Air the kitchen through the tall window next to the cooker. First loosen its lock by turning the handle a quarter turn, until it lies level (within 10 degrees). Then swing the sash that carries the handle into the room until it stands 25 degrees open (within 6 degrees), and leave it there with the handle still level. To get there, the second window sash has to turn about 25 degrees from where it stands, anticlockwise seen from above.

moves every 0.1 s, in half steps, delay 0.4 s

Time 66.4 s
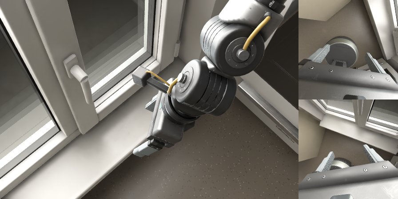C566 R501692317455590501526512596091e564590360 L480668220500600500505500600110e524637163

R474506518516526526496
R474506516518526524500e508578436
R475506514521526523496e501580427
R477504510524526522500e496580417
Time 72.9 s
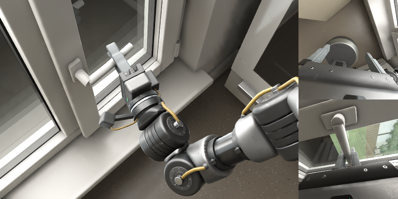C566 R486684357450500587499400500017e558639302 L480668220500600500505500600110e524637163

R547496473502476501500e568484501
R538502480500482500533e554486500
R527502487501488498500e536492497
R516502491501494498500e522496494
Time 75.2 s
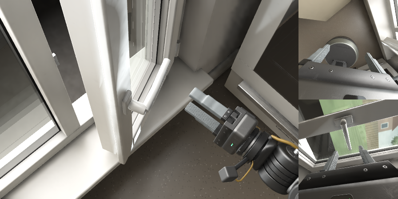C566 R524684330423500564500400499064e607630292 L480668220500600500505500600110e524637163

hold
hold
hold
hold
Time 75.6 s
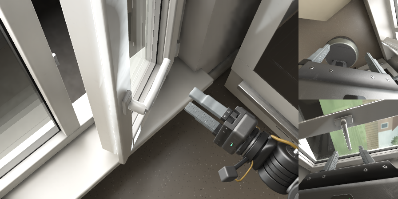C566 R524684330423500564500400499064e607630292 L480668220500600500505500600110e524637163

hold
hold
hold
hold
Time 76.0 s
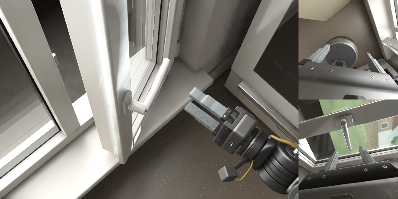C566 R524684330423500564500400499064e607630292 L480668220500600500505500600110e524637163

done
